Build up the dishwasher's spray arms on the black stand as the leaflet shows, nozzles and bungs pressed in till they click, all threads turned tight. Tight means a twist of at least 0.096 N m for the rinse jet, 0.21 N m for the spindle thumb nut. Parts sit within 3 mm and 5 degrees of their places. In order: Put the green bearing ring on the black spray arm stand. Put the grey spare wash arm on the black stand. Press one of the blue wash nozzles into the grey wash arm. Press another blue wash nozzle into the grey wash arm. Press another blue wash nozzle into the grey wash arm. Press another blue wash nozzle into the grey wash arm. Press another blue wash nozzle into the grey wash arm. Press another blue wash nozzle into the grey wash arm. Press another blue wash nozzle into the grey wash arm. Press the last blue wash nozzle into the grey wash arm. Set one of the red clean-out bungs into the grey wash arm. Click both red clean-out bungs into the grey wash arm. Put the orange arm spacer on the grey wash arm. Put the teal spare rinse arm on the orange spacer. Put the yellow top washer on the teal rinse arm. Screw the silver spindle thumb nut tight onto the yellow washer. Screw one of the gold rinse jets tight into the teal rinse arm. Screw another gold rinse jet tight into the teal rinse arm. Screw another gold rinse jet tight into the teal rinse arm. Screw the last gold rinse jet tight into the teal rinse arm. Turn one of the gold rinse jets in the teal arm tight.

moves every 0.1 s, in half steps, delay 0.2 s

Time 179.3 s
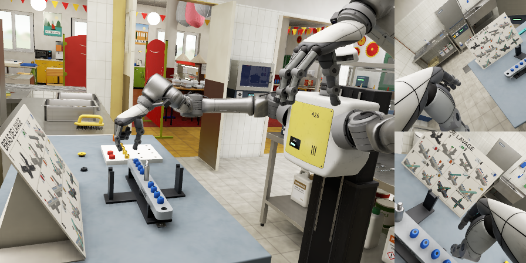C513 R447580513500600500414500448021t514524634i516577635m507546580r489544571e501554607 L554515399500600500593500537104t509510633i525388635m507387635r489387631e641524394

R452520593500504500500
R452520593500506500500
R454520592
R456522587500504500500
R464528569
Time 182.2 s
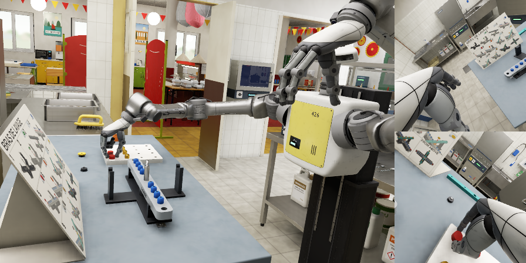C513 R424602554500600500411500455010t515532634i517569636m507547580r489544571e507561631 L554515399500600500593500537104t509510633i525388635m507387635r489387631e641524394

R503472501t503528489i505474488
R507456495t503531487i505472487m500500496r500500497
R511446485t503531488i503471487m500500497r500500497
R521452466499498498500t503530488m500500497r500500497
R532464443t503530488i503470487m500500497r500500497
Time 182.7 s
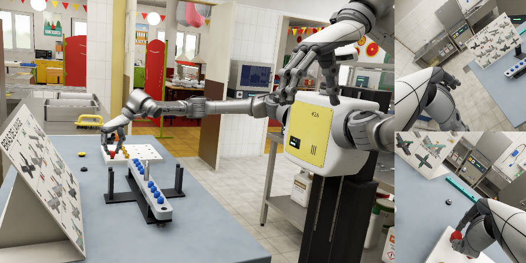C513 R424597554500600500411500455007t516534634i520566635m507547577r489544568e507559631 L554515399500600500593500537104t509510633i525388635m507387635r489387631e641524394

R540470425500496500500t503530488m500500497r500501497
R546474417500494500500t504530488m500500497r500501497
R549474413500494500500t504530488i503470486m500500497r500501497e484488446
R550472413500494500500t504530488m500500497
R551472414500494500500t504530488m500501498r500501498
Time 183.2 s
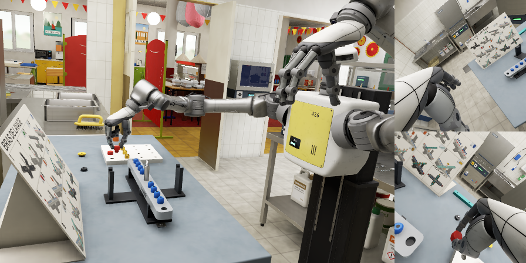C513 R433587537500600500412500452007t516534634i519566636m507547572r489544563e504556622 L554515399500600500593500537104t509510633i525388635m507387635r489387631e641524394

R551474414500494500500t504530488m500501498
R549474413t504530488m500501499r500502499
R549476413500496500500t504530488m500501499
R549474413500494500500t505530488
R549474413498494501500t505530488
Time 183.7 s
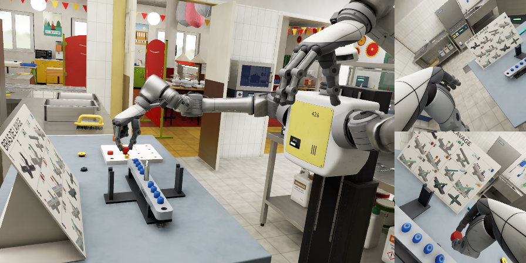C513 R446580512500600500414500448007t516534634i518566636m507548568r489546560e500553606 L554515399500600500593500537104t509510633i525388635m507387635r489387631e641524394

R549474415498494501500e501484423
R549476415500494500500e505480423
R550480413500494500500e509480422
R550490413498494501500
R549500413498494501500
